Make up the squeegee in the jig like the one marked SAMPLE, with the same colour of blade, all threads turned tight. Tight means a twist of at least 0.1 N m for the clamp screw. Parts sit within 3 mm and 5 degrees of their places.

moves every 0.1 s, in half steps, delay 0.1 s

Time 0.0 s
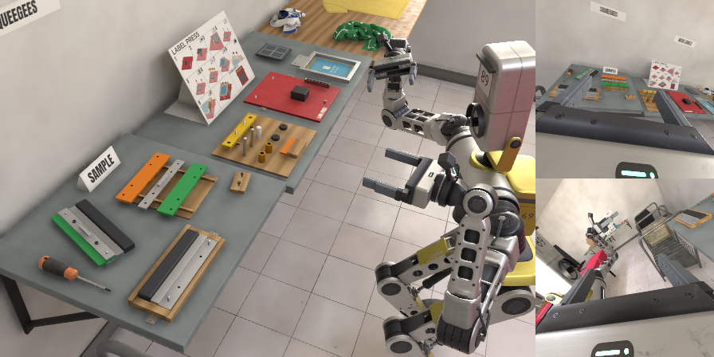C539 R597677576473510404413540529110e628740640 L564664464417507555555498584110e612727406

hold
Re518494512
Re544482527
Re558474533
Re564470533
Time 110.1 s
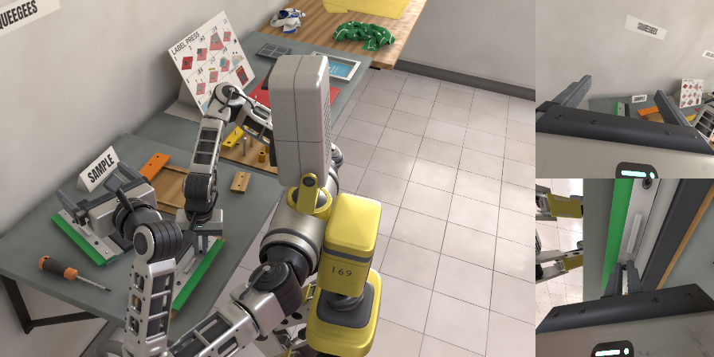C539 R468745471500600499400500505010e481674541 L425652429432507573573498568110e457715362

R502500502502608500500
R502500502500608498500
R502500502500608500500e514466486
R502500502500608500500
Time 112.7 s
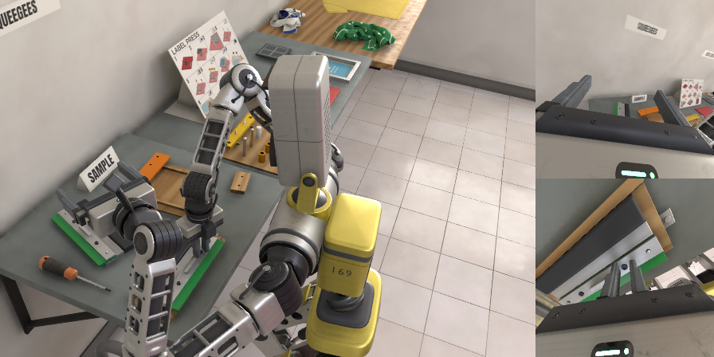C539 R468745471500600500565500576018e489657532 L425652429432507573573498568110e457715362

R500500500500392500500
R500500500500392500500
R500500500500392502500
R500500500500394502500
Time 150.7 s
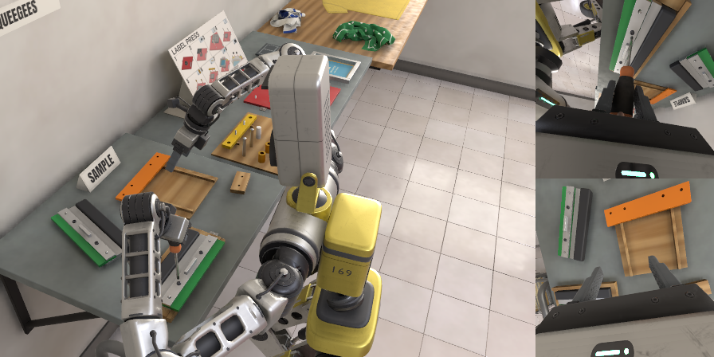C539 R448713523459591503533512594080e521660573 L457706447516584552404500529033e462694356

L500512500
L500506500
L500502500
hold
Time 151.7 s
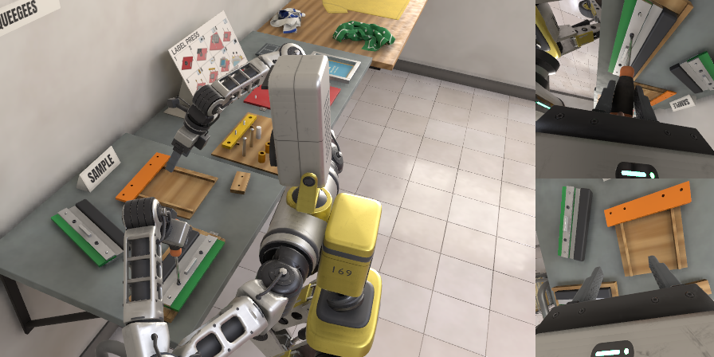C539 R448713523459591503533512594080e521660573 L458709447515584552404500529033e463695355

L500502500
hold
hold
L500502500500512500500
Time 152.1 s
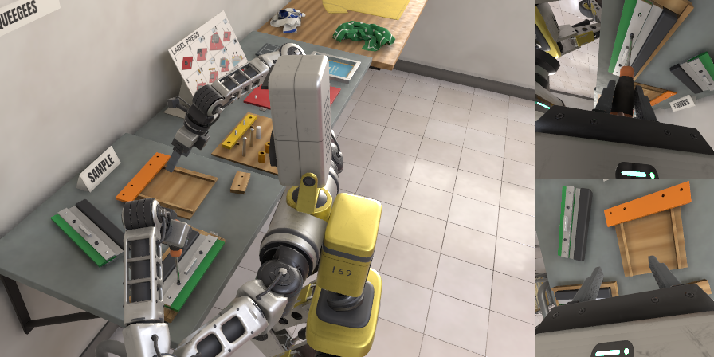C539 R448713523459591503533512594080e521660573 L458710447515584552404500528033e463695355

L500504500500524500500
L500504500500526500500
L502504500498526500500
L502504500498528502500
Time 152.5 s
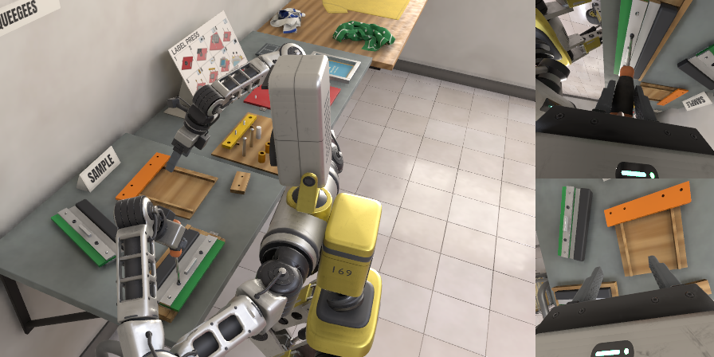C539 R448713523459591503533512594080e521660573 L458709447524584549410500544033e461696357

L502504500500530500500
L500504500500532500500
L500504500500532500500
L500502500500532500500
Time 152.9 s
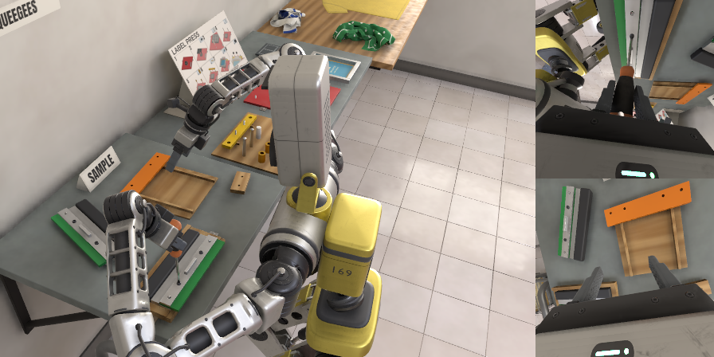C539 R448713523459591503533512594080e521660573 L458710446534584542423500563033e457696361

L502502500500532500500
L502502500500532500500
L502502500500534500500e483494524
L502502500500534500500
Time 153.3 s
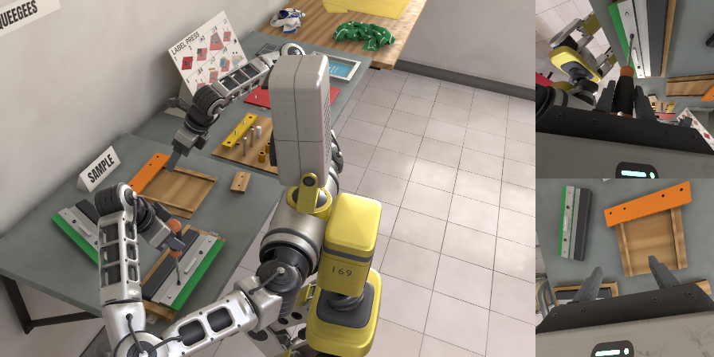C539 R448713523459591503533512594080e521660573 L458710446543584533439500580033e453697366

L502502500500534502500
L500502500500534500500
L500502500500534500500
L502502500500536500500
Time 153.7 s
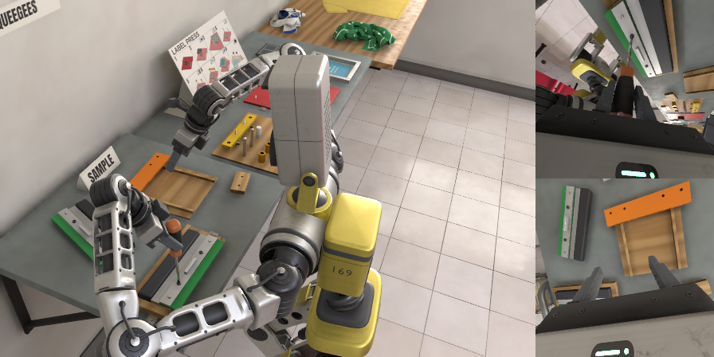C539 R448713523459591503533512594080e521660573 L458710446550584521460500592033e449696372

L502502500502534500500e487494526
L502502500502522500500
hold
hold
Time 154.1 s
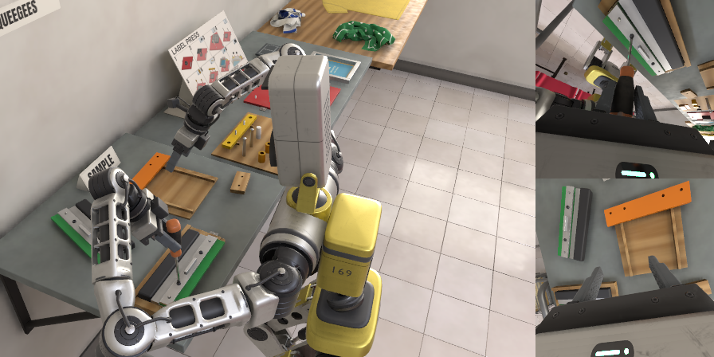C539 R448713523459591503533512594080e521660573 L458710446553584513476500597033e447695376

L500502500
hold
L500502500500496500500
L502502500500488502500
L502502500500484502500
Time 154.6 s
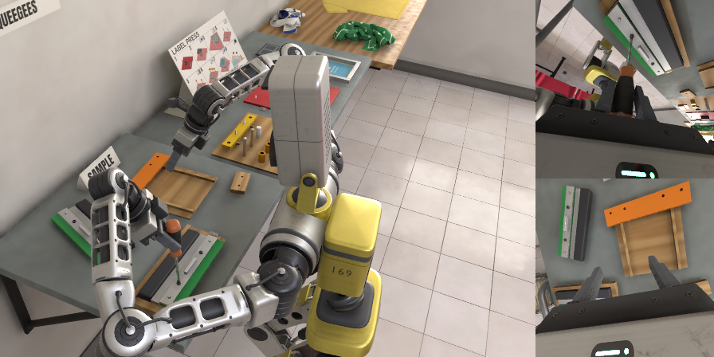C539 R448713523459591503533512594080e521660573 L458710446552584514474500597033e447695376

L500502502500484500500
L498498502500490500500
L500492500
L500484500
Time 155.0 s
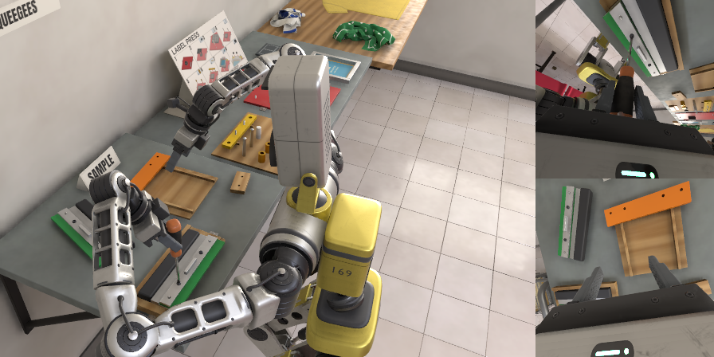C539 R448713523459591503533512594080e521660573 L458710446551584519466500594033e448695374

L498478500
L492470501502500504500
L484464502503504512500
L464474502508510529500e503468506
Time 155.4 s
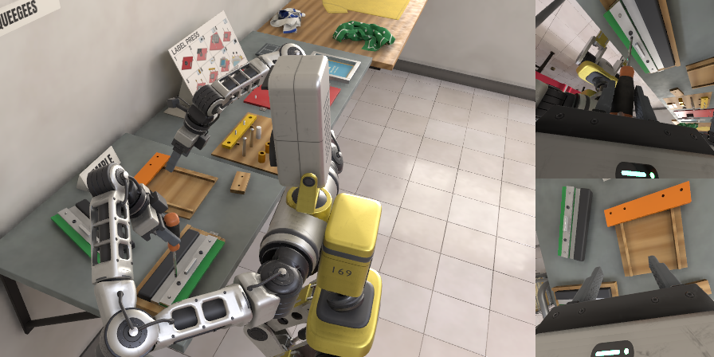C539 R448713523459591503533512594080e521660573 L457704446548585520466498594033e448693375

L444490505511514545500e509466495
L430510504513518555500
L422526505513520561500
L418538506510522563500
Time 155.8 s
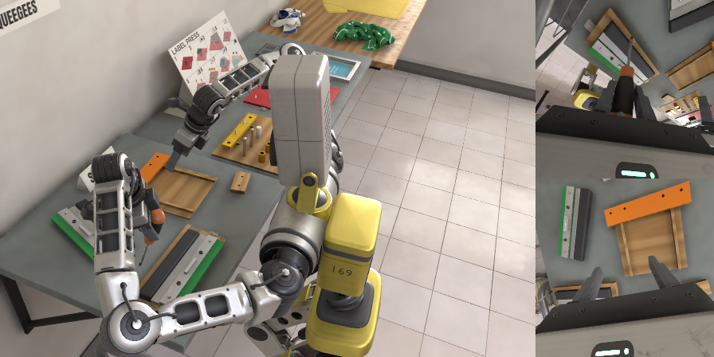C539 R448713523459591503533512594080e521660573 L444703447519596523482480596033e449687375

L418544506508522566500
L420552506504522566500
L420558504500522566500
L418562504498520567500
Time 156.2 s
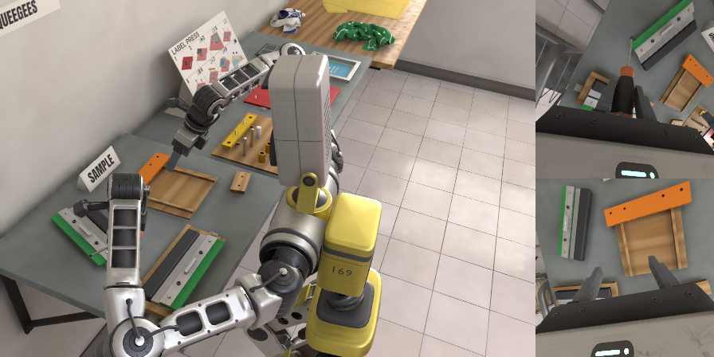C539 R448713523459591503533512594080e521660573 L426714449475593528510474596033e451692370

L420564504496518565500
L426566505494518565500
L434570504492516563500
L452576504494512547500
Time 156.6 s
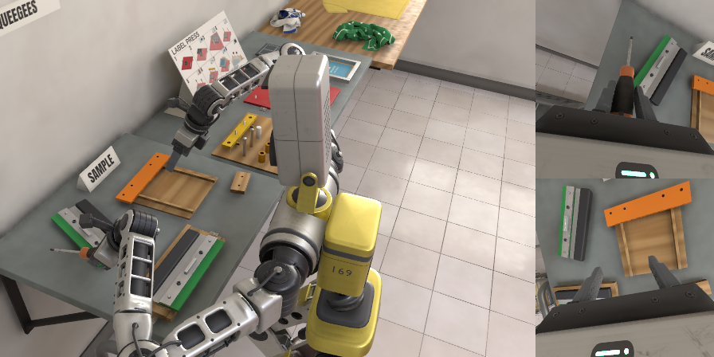C539 R448713523459591503533512594080e521660573 L408728450437572530533489594033e454701364

L470578504495508527500
L482570502498504514500
L492558501499502508500
L498542500
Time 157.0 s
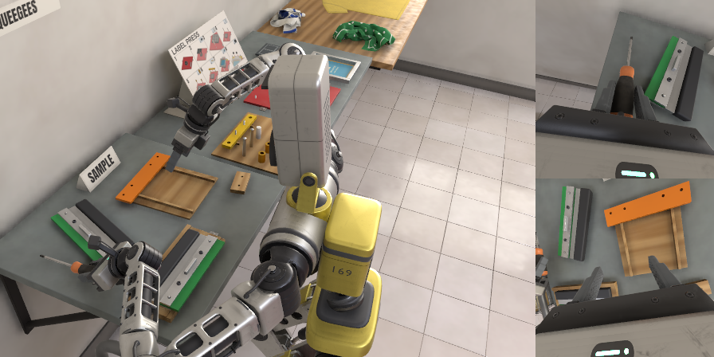C539 R448713523459591503533512594080e521660573 L402744450426560532539500592033e456711362

L500528500
L500520500
L500518500
hold
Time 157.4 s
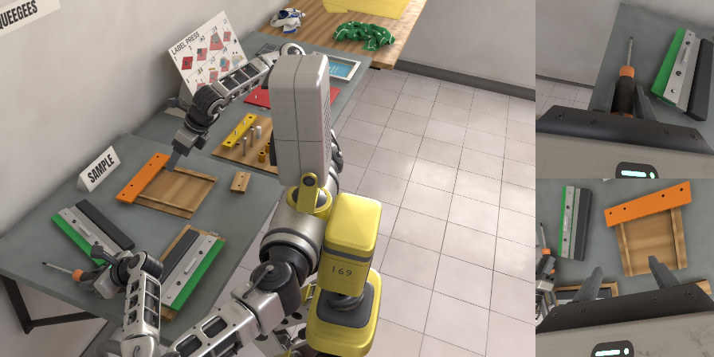C539 R448713523459591503533512594080e521660573 L402750450426559532539500592033e457714362

L502502500
hold
hold
L500500500500500500519
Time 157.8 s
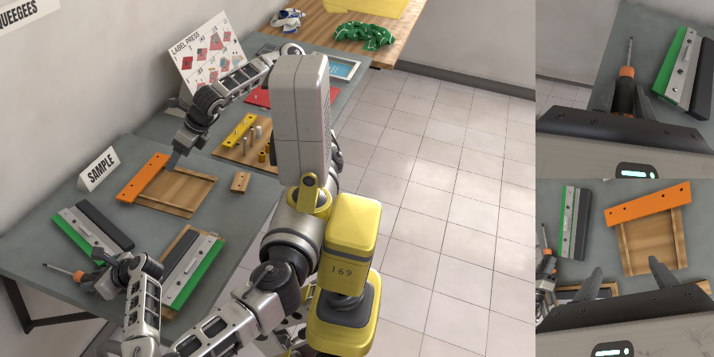C539 R448713523459591503533512594080e521660573 L402751450426559532539500592033e457714362

hold
hold
hold
L500496500
L500480500
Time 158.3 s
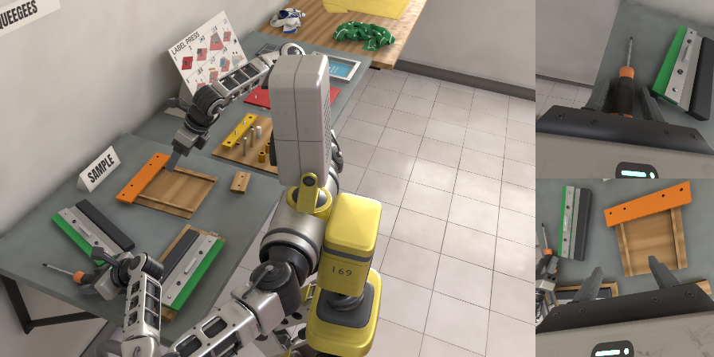C539 R448713523459591503533512594080e521660573 L402751450426559532539500592052e457714362

L498462500
L496460500497500492500
L496470500492500481503e484466514
L498484500489500473500e480470521
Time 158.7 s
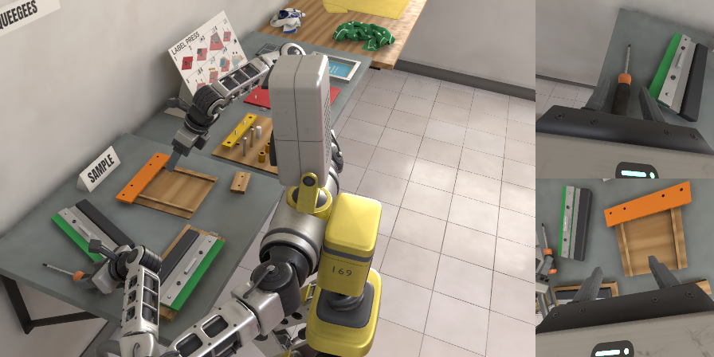C539 R448713523459591503533512594080e521660573 L401744450427561531539500592052e456712362

L500492500486500469500e479478525
L502496500486500467500e477480529
L502498500486500467500
L500498500486500467500
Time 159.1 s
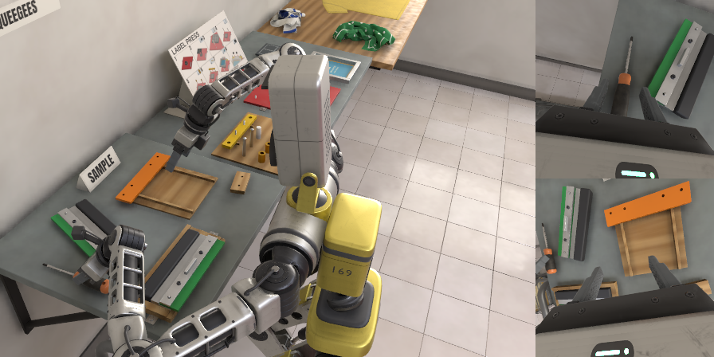C539 R448713523459591503533512594080e521660573 L401742450443579524539500592055e451706368

L500496500486500467503
L502496500486500465500
L502494500486500465500
L500494500486498467500
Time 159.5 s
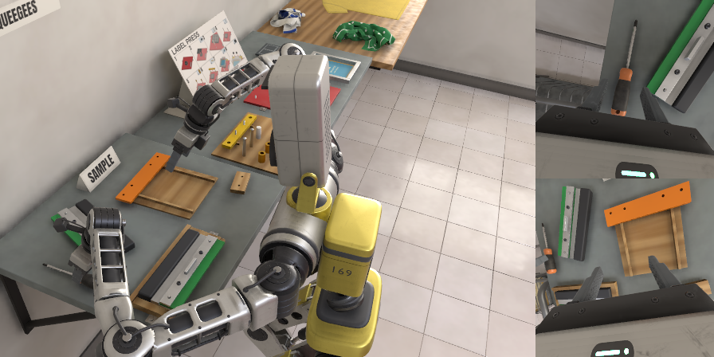C539 R448713523459591503533512594080e521660573 L401741450465593515540500592058e446703376

L500494500486498469500
L502496500486500471500
L502496500489500473500
L500496500492500481503
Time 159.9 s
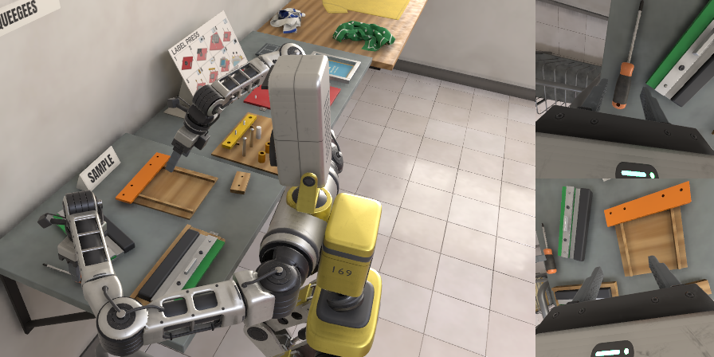C539 R448713523459591503533512594080e521660573 L402740450489599505539500592058e442700386

L500496500494500487500
hold
hold
hold
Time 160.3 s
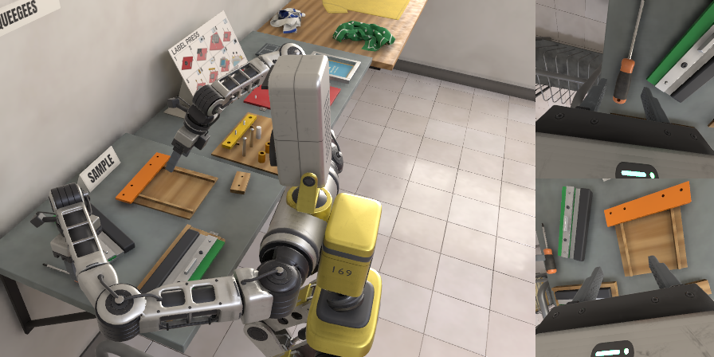C539 R448713523459591503533512594080e521660573 L402739450500600500539500592061e441699391

hold
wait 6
L500518498500500500494
L500536498500498500489
L500542500
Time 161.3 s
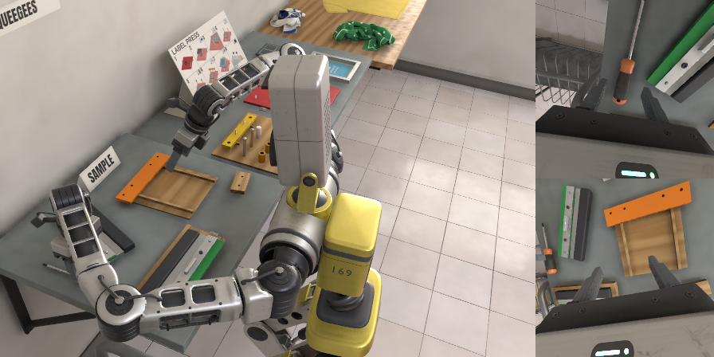C539 R448713523459591503533512594080e521660573 L402740450500600500539500592055e441699391

L500536500
L502530500
L500526500
L500524500
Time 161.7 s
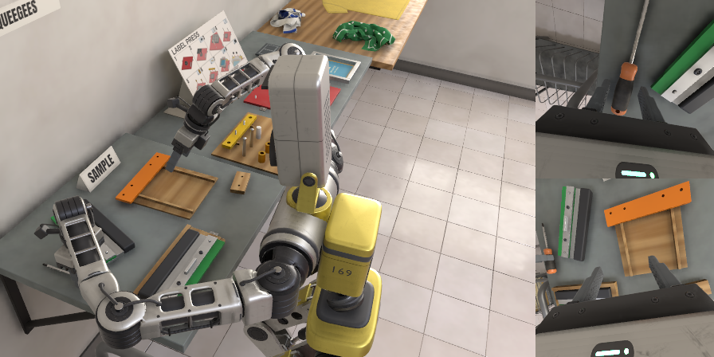C539 R448713523459591503533512594080e521660573 L402748450500600500538500592050e441703390

L500520500
L500512500
hold
hold
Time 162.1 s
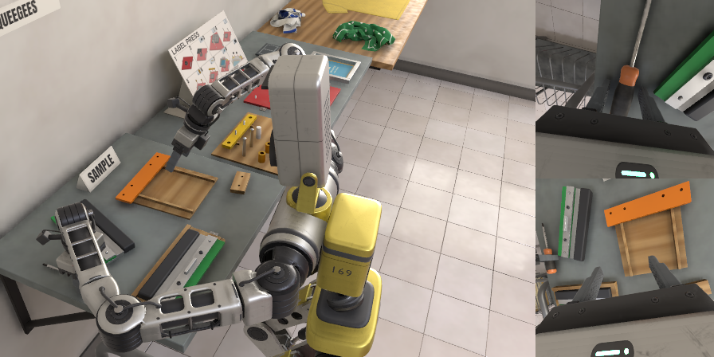C539 R448713523459591503533512594080e521660573 L402753450500600500538500592050e441705390

L500500500500500500460
L500500500500500500460
L500500500500500500460
L500498500500500500490
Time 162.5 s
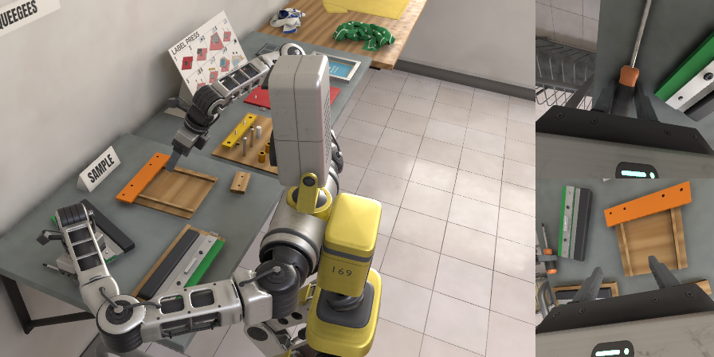C539 R448713523459591503533512594080e521660573 L402753450500600500538500592032e441705390

L500498500500500500490
L500500500500500500490
L500500500
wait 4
L498478500500506500500
L496454502500512500500
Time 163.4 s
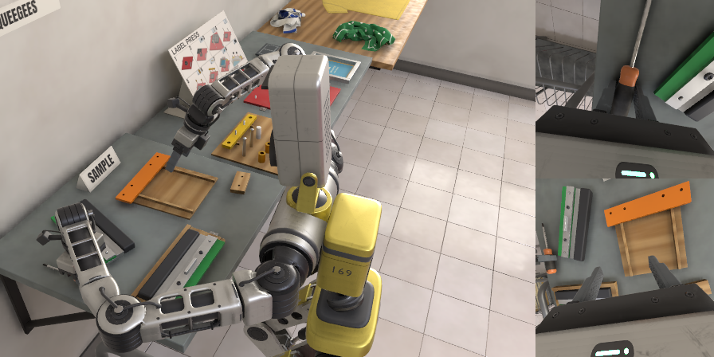C539 R448713523459591503533512594080e521660573 L402752450500600500539500592032e441705390

L492438503500524500500
L490436503500536500500
L489452505500554500500
L489472505498568500500
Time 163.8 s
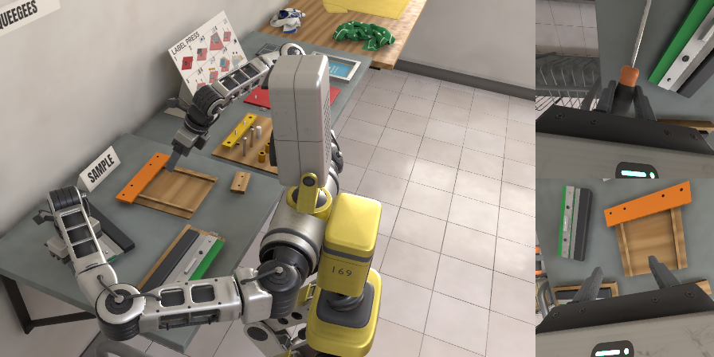C539 R448713523459591503533512594080e521660573 L400739451500600500559500581032e440700392

L487482506500574500500
L485486506500576502500
L485488506500576502500
L485490506500576500500
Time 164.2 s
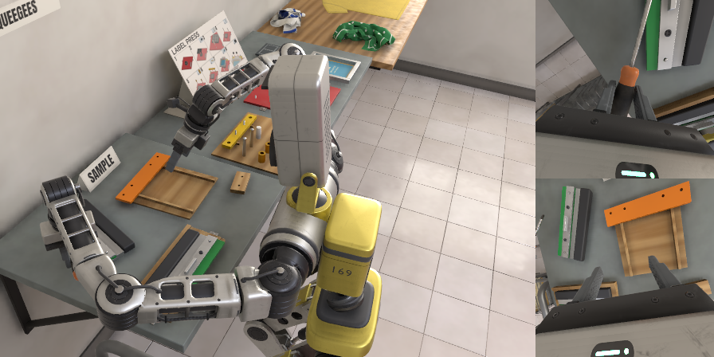C539 R448713523459591503533512594080e521660573 L397736452500600500593500536032e440697396

L485492506500576500500
L485496508500576500500
L485496506500574500500
L485498506500574500500
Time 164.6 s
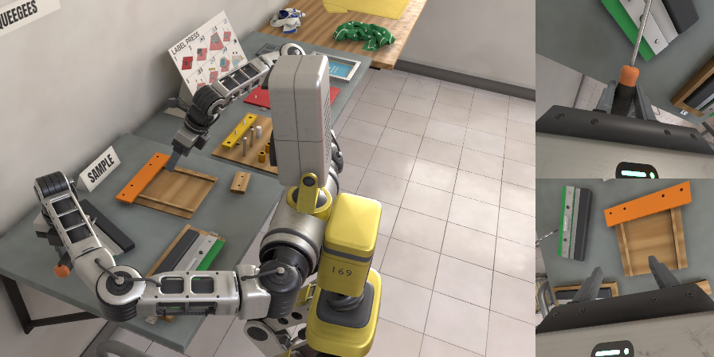C539 R448713523459591503533512594080e521660573 L394734453500600500598500478032e439696399

L485500506500576500500
L485504506500576500500
L485506508500576500500
L485506508500576500500
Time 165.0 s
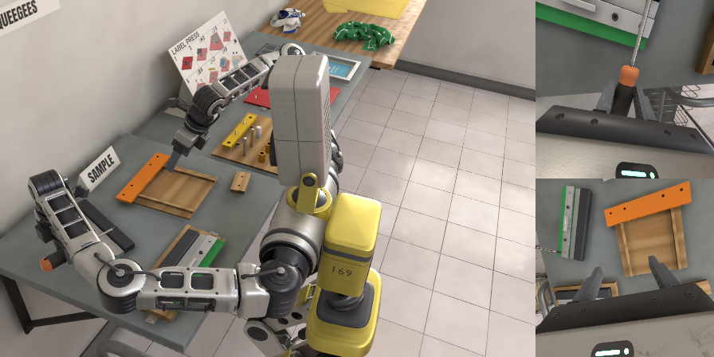C539 R448713523459591503533512594080e521660573 L390735455500600499570500428032e439695403

L485508506500576500500
L486512504500576500500
L487514506500576500500
L487516508500574500500
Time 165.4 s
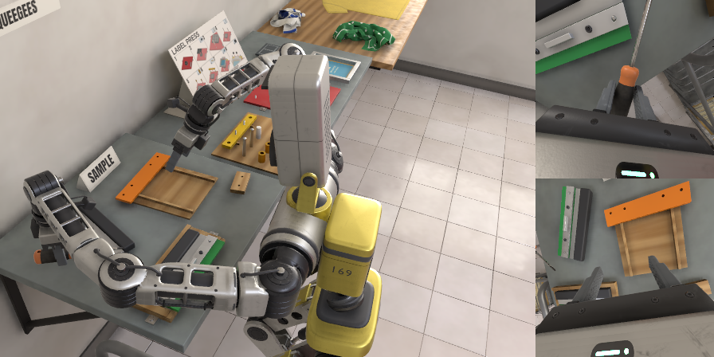C539 R448713523459591503533512594080e521660573 L387737456500600500518500402032e438696407

L489518505500566500500
L488524503500556500500
L490540503500540500500
L494552503500526500500
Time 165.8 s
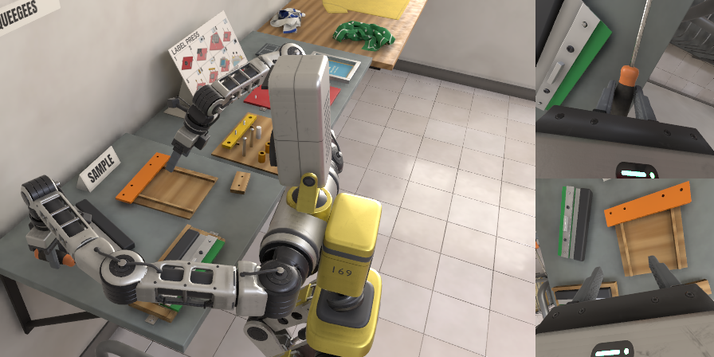C539 R448713523459591503533512594080e521660573 L384742457500600500472500404032e438697410

L496544500500514500500
L498530500500508500500
L500520500
L500516500
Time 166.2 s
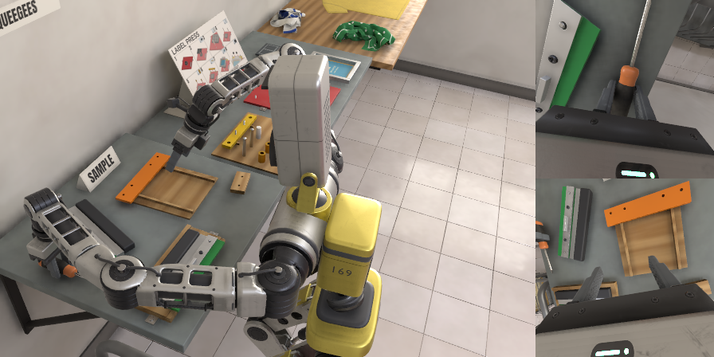C539 R448713523459591503533512594080e521660573 L384751458500600500462500408032e438702411

L500508500
L500502500
hold
hold
L500500500500500500520
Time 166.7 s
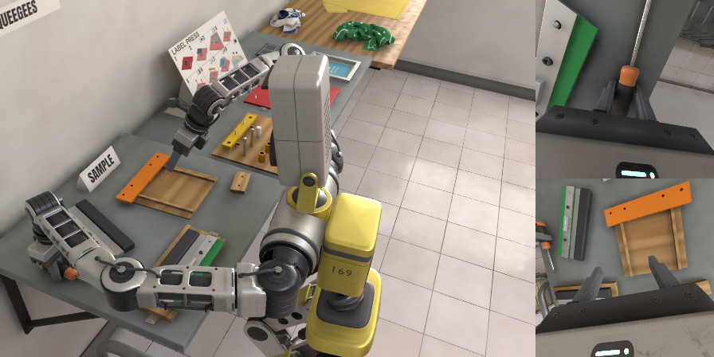C539 R448713523459591503533512594080e521660573 L384753457500600500462500408032e438703410

hold
hold
hold
L500496500
L500480500
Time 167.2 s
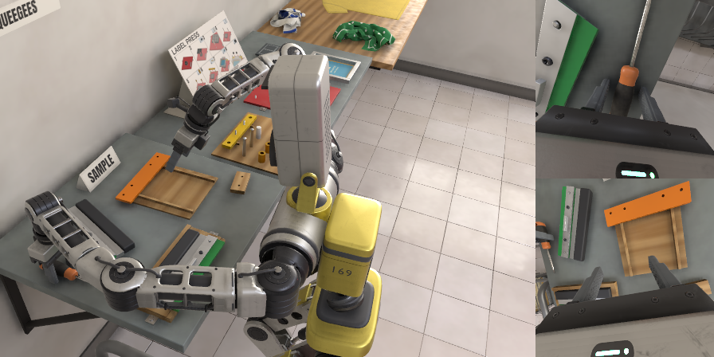C539 R448713523459591503533512594080e521660573 L384753457500600500462500408052e438703410

L502462500
L506446499
L512436497502500504514
L519440492506500515500
